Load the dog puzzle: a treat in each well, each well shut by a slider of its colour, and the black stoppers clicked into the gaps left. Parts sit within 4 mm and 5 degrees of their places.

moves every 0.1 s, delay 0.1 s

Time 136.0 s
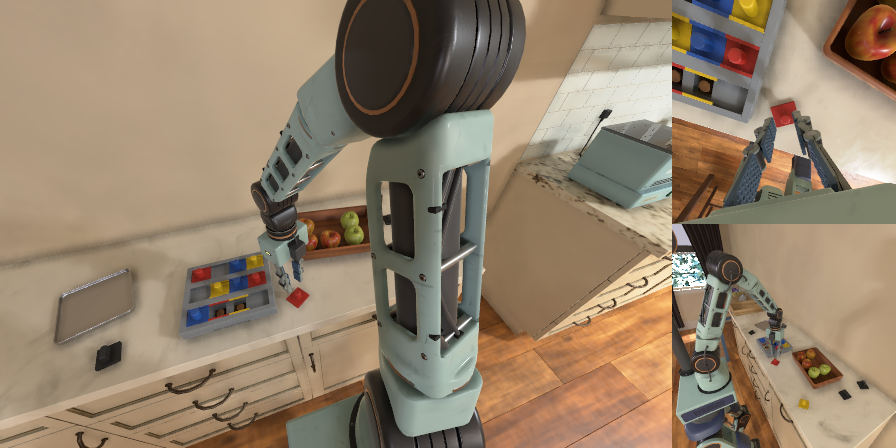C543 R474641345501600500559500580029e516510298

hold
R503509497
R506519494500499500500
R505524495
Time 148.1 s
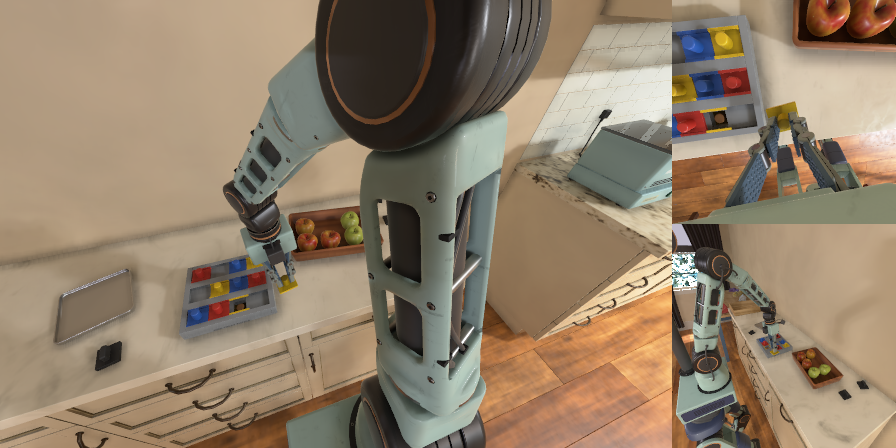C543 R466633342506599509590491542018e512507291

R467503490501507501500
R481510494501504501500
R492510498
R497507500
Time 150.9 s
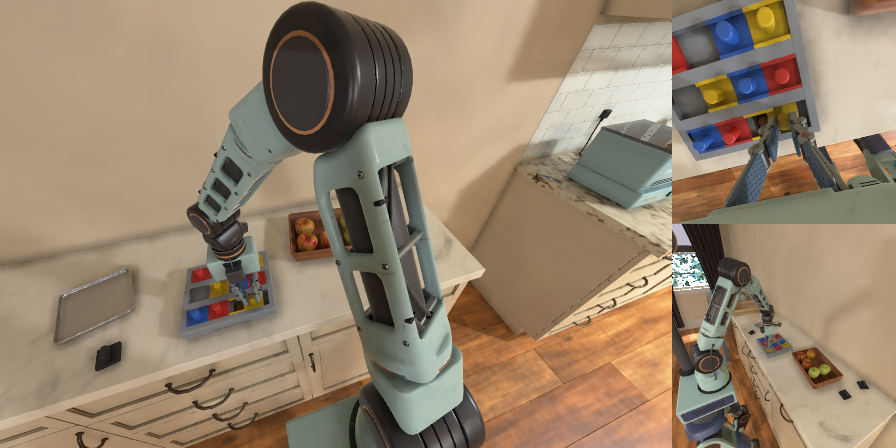C543 R446645336501600500595499531018e502515304

R479500493
R488501496
hold
hold
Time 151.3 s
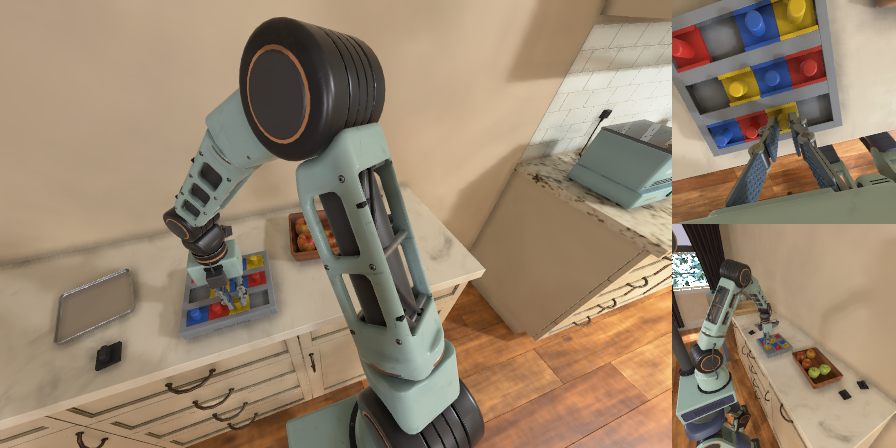C543 R438645334501600500595499531018e497517305

hold
R499501500500500500511
hold
hold
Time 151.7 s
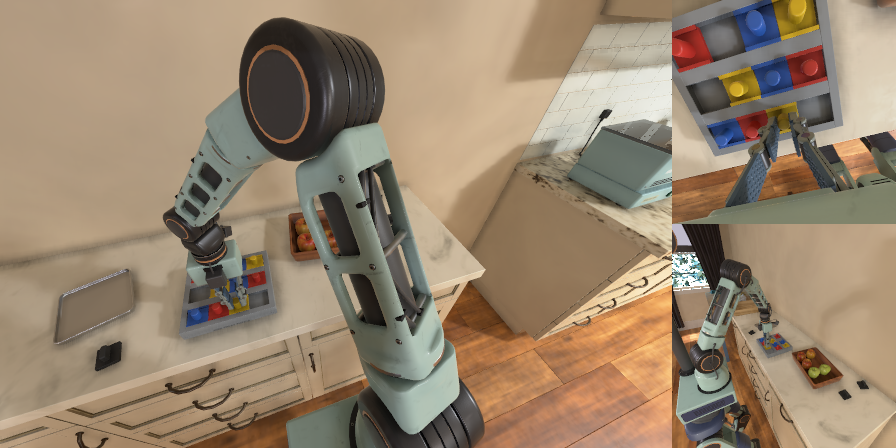C543 R438645333501600500595499531024e497517305

R501500501
hold
hold
R500493500
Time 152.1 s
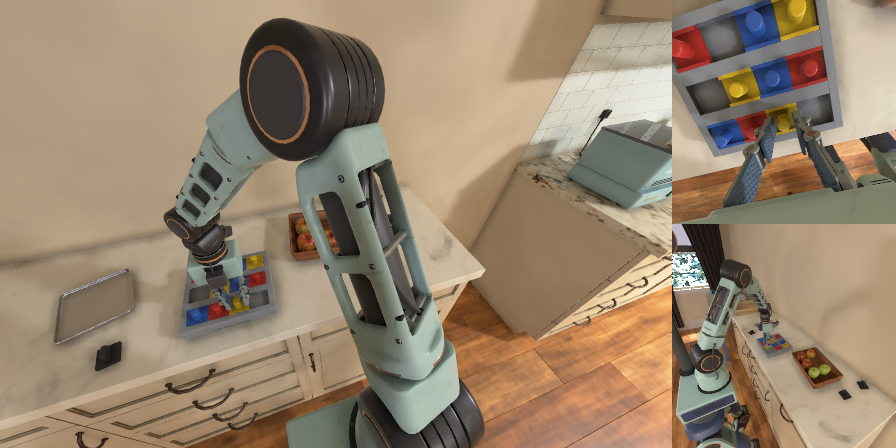C543 R438645334501600500595499531029e497517305

R500482500
R507476506500497500500
R521477517500492500500
R535482529500488500500
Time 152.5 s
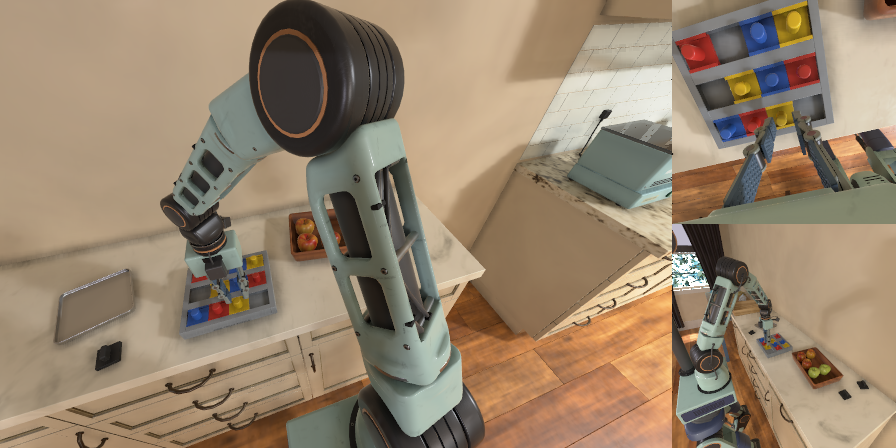C543 R441637336500600501594499534029e500514302

R546485537499484500500
R551488541499482499500
R552489543500481500500e527498506
R551492542501481500500e526500508
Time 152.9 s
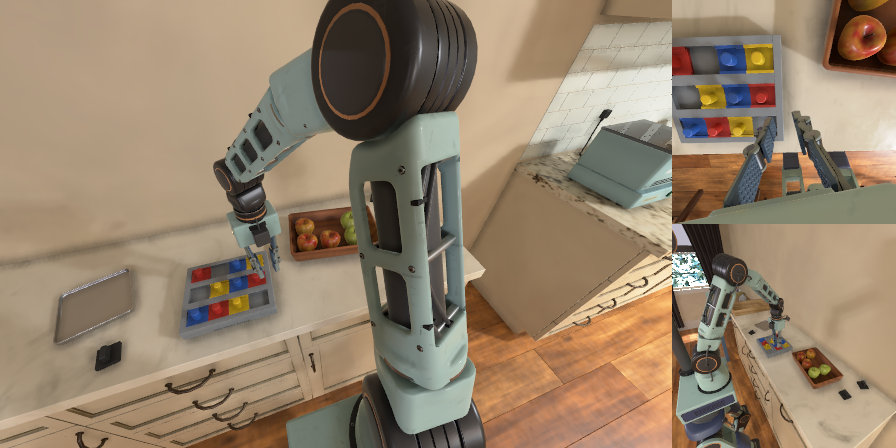C543 R463631354500600500581500559029e515511302

R553496543501481499500
R552499543500481499500
R552500543500481499500
R553500543501481500500
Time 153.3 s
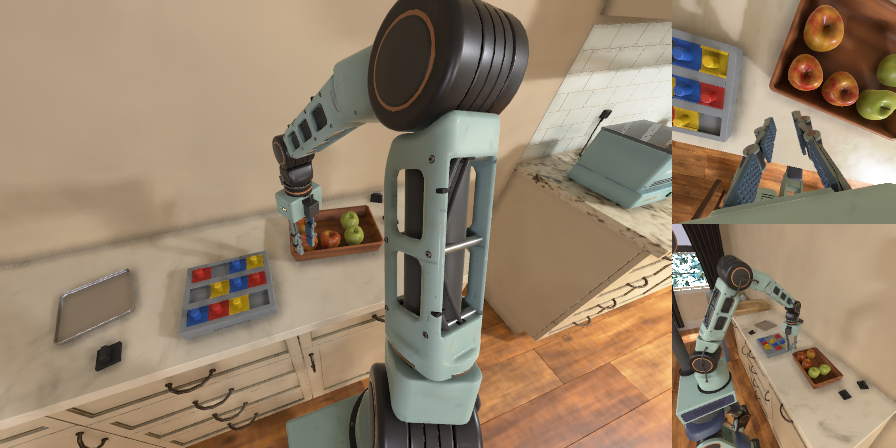C543 R486629372500600499561500579029e525514308

R553500542501481500500
R552500542501481499500
R551500542500481499500
R553500543500481499500
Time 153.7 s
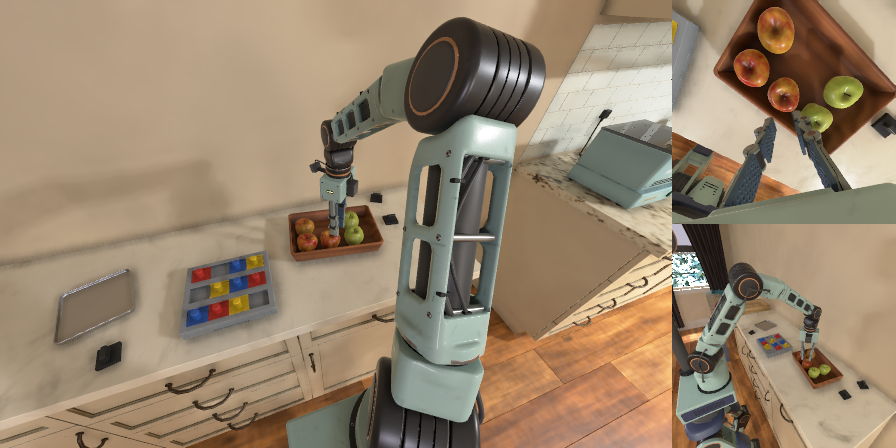C543 R506629388500600500539500592029e533518315

R553501543501481500500e528524523
R552501543501481500500
R552500542501481499500
R551503542501481499500
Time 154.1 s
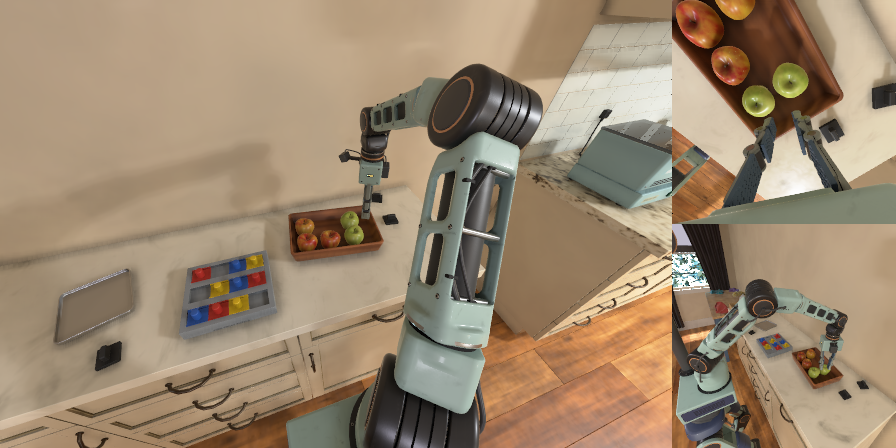C543 R533629409500600499508501600029e547532328

R549509540501482499500
R541517533501486499500
R527523522501490500500
R513522512501494500500
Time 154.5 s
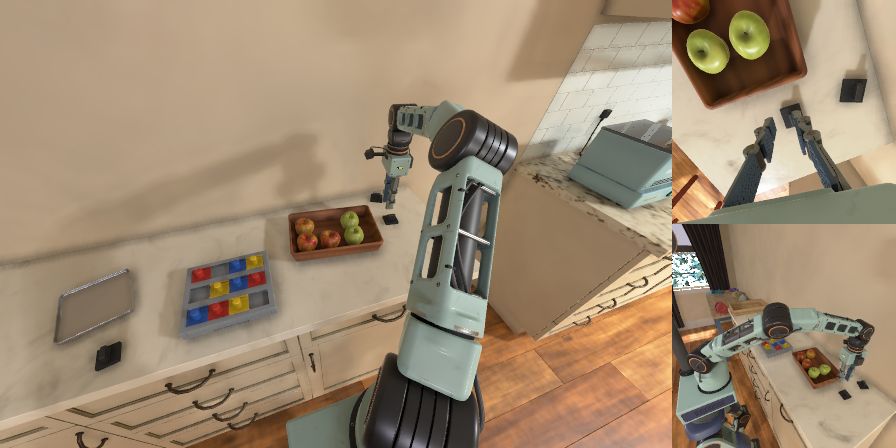C543 R549634422500600498487502599029e552545336

R504516505502498499500
R500508502
R499503500
hold
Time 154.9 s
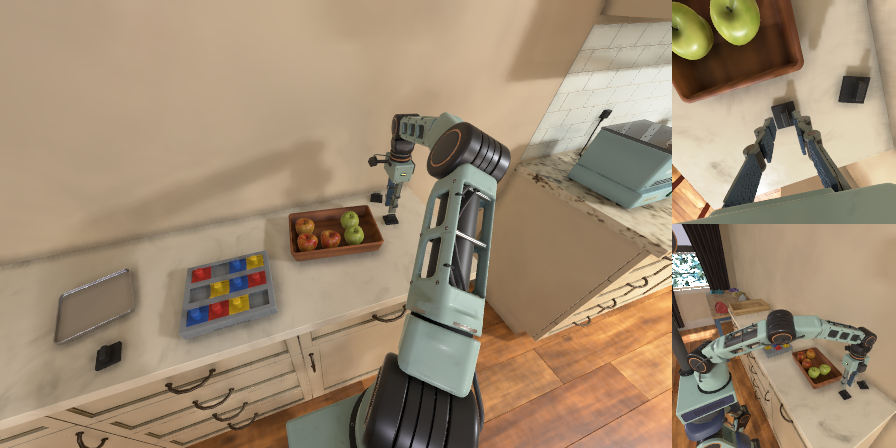C543 R552640424501600500484500599029e553550339

hold
hold
R506509501500499500494
R510518502
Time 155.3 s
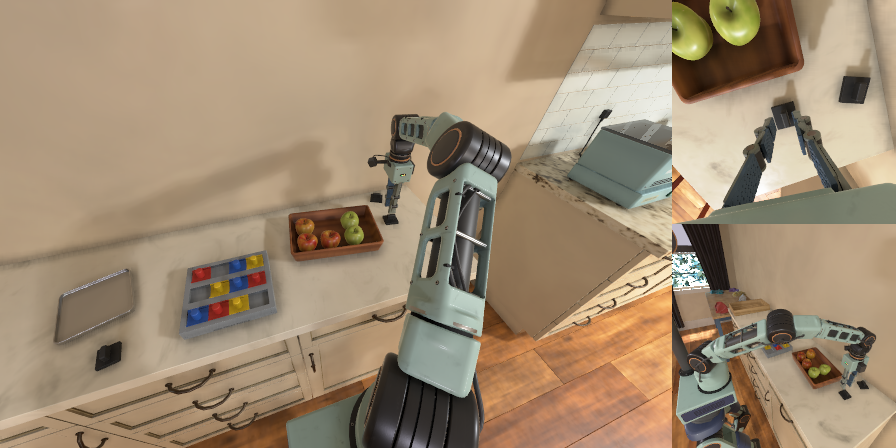C543 R552642425501600500483500599029e554551340

R508523502
R502522501
R500515500
R499508500500500500500
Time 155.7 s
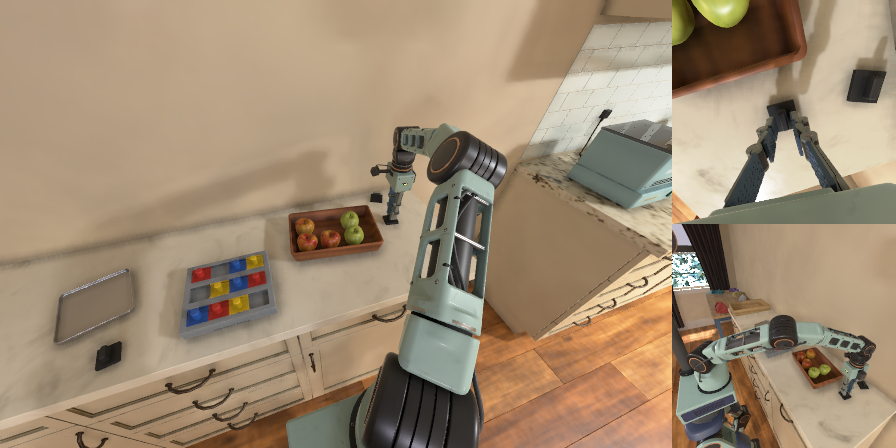C543 R555650425501600500483500599023e555555341

hold
R500501500500500500476
hold
hold
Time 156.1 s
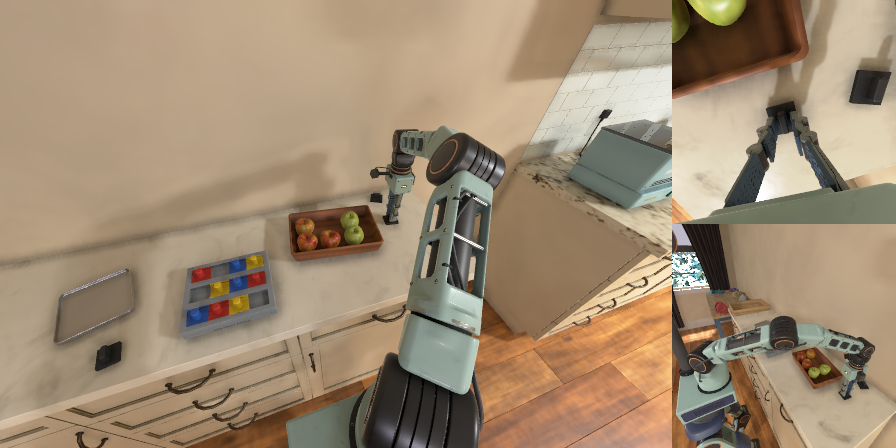C543 R554651425501600500483500599014e555555341

hold
hold
hold
R499498500
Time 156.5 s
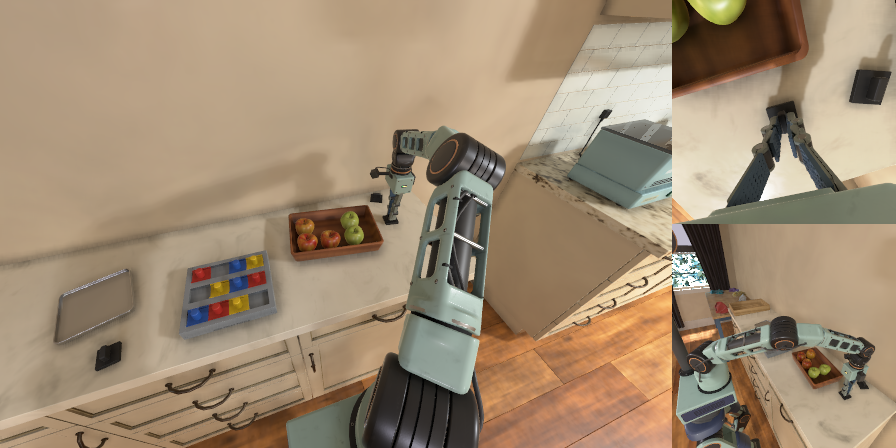C543 R554651425501600500483500599011e555555341

R499488499
R497475498
R488460494
R477450490500499500500
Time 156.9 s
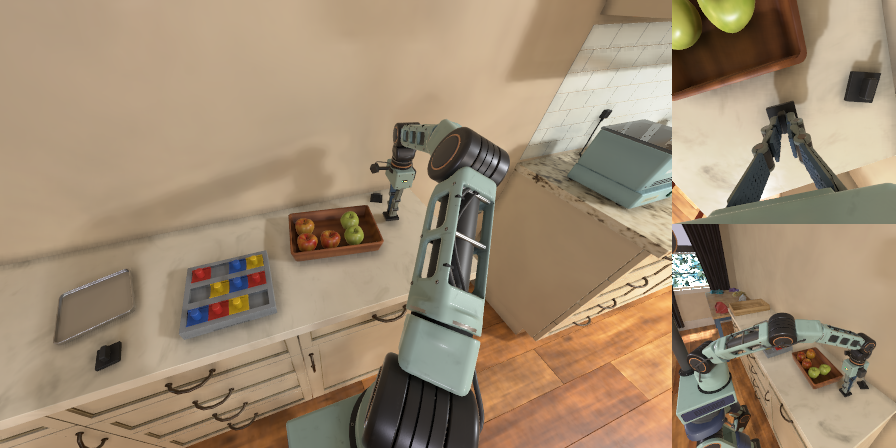C543 R552641424501600500483500599011e553549339

R464454483e490467481
R453466478501499500500
R446482474501498501500
R441494472500498501500
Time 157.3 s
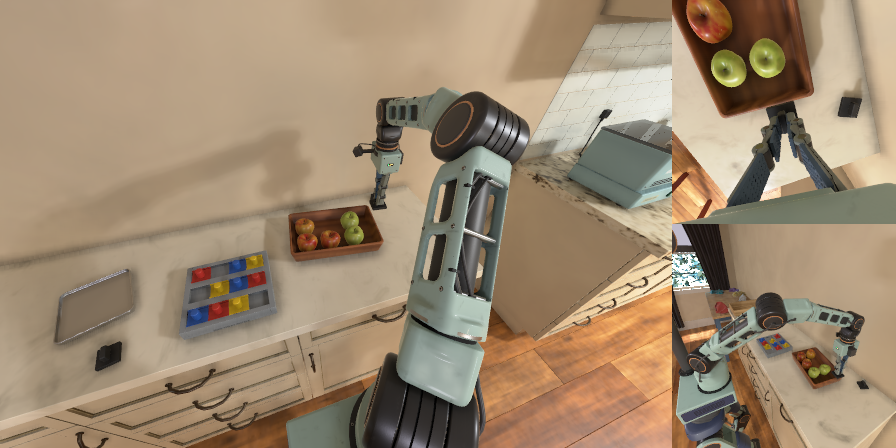C543 R536626417501600502481498598011e549538332

R438499471500498501500
R438500471501498501500
R439500471501498501500
R440500471501498500500
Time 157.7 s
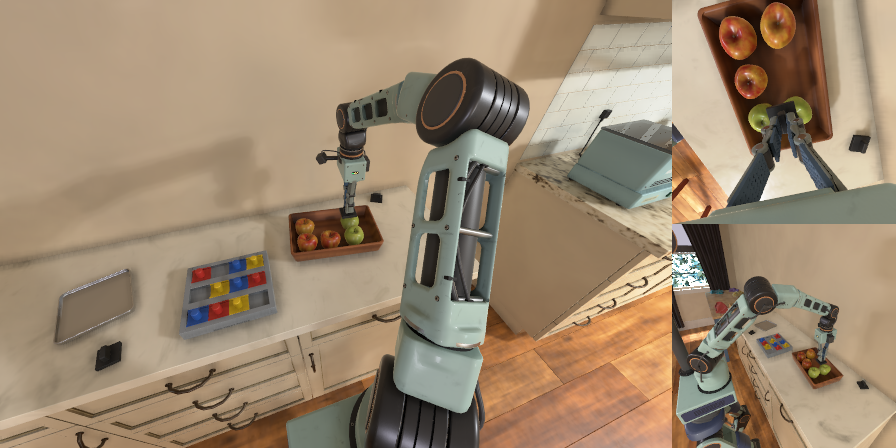C543 R510626404500600504479496598011e540527325

R439500471
R438499471501498501500
R440499472
R440500472501498501500e478498497
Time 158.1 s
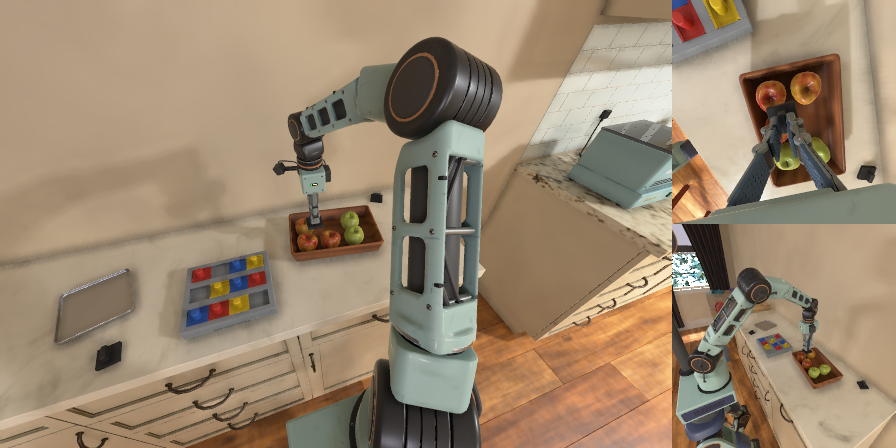C543 R480626390500600506476494597011e526522320

R439501471501498501500
R439501471501498501500
R439503471501498501500
R440506471501498501500
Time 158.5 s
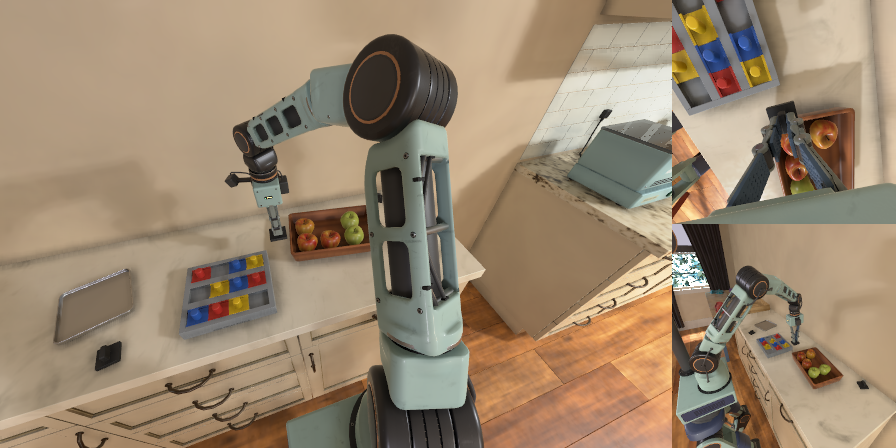C543 R453626378499600508473492596011e515522320

R439508472501498501500
R441509472501498501500
R445509474501498501500
R451508476502498501500
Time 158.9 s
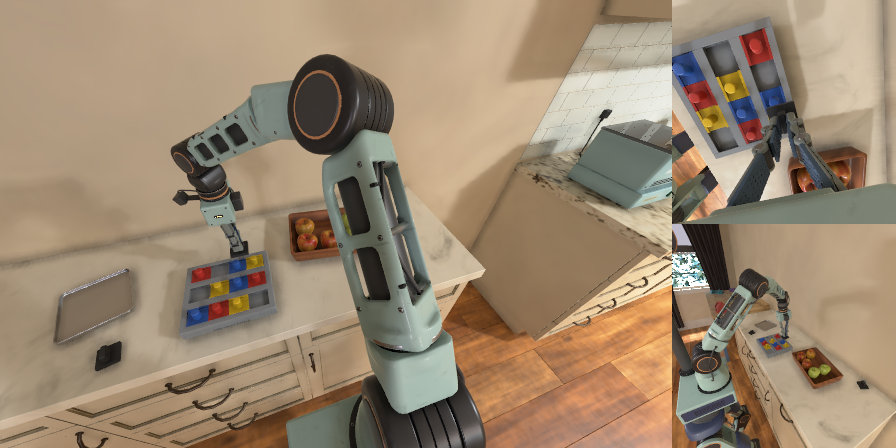C543 R430630367499600509470491595011e503525321

R465511483
R479514490
R492512497
R498507500
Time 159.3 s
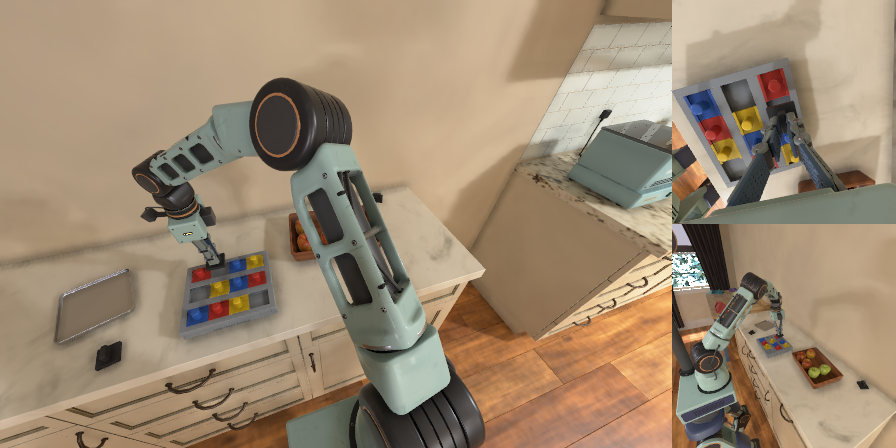C543 R417635361498599510469489595011e492530321

R500504500
hold
R501500500
hold
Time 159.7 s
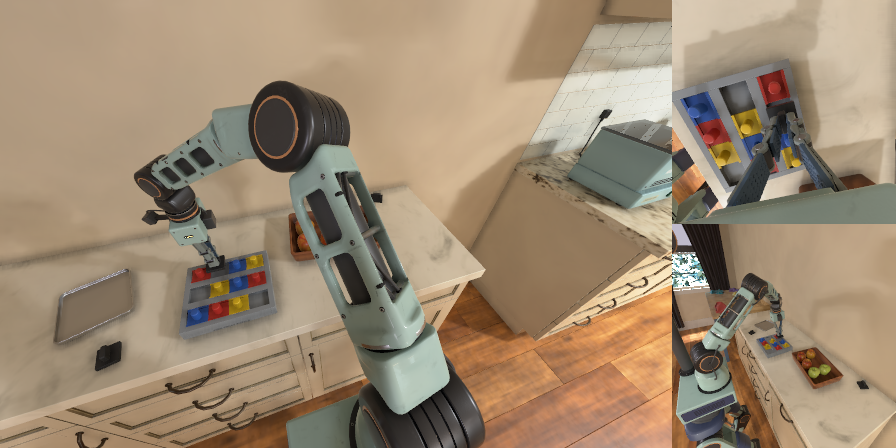C543 R417636361498599510469489595011e491531321

R500500500
R500505500e501503505
R501511500
R501513500
